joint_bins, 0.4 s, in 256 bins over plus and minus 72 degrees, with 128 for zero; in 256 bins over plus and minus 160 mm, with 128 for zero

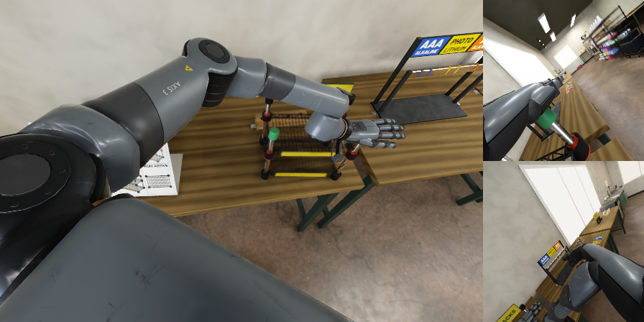R joints -14 37 47 131 80 -66 58, 471 -436 521, 53 76 -37, 82 -57 1, 96, tips 17 -13 122, 29 106 123, 6 107 125, -18 107 121. L joints 77 24 -95 62 -161 1 -108, 655 -126 213, 30 -35 -89, -53 71 -46, 28, tips 57 -103 74, 33 -143 97, 6 -153 102, -22 -144 97. Torso joints 890. Base. Camera 111 32 780, 47 25 -85, 47 -88 0

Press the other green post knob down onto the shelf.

128 128 128 128 128 128 128 255 128 128 128 128 128 128 128 128 128 128 128 128 126 130 132 130 127 128 126 76 128 128 128 128 128 128 128 128 128 128 128 128 128 128 128 128
